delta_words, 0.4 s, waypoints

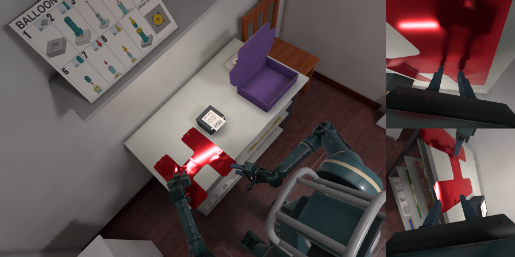R -23 1179 333, -77 51 38, -36 -85 39, 44. L -319 1231 335, -16 75 64, -97 0 -24, 34. Base. Camera 1247, -18 88 43, 98 20 0

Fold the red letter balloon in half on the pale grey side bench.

R right 21 down 44 near 16 tipaway 1 ccw 14 tipleft 10 open 11 L right 17 down 11 near 17 tipnear 1 cw 1 tipright 1 open 1 B500500500
